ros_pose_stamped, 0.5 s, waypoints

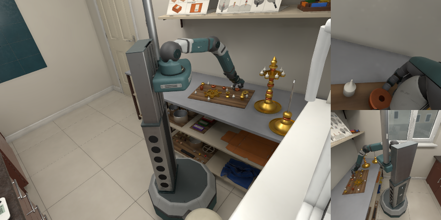R 490 534 23, -14 28 -95, 90 44 0, 25, tips 15 19 124, 15 74 125, 6 43 74. Base. Camera 244 -1036 865, -21 82 -53, 98 15 -15
pose: {position: {x: 0.4902, y: 0.5344, z: 0.0231}, orientation: {x: -0.521, y: -0.839, z: -0.081, w: 0.134}}
gripper: {position: 0.0248}
thumb: {thumb_x: 0.0150, thumb_y: 0.0188, thumb_z: 0.1244}
index: {index_x: 0.0152, index_y: 0.0738, index_z: 0.1252}
middle: {middle_x: 0.0064, middle_y: 0.0435, middle_z: 0.0742}
base: {forward: 0.0000, left: 0.0000, turn_left: 0.000}

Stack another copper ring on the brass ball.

pose: {position: {x: 0.4904, y: 0.5342, z: 0.0267}, orientation: {x: -0.522, y: -0.838, z: -0.083, w: 0.133}}
gripper: {position: 0.0076}
thumb: {thumb_x: 0.0161, thumb_y: 0.0274, thumb_z: 0.1235}
index: {index_x: 0.0162, index_y: 0.0650, index_z: 0.1243}
middle: {middle_x: 0.0065, middle_y: 0.0435, middle_z: 0.0712}
base: {forward: 0.0001, left: 0.0000, turn_left: 0.000}
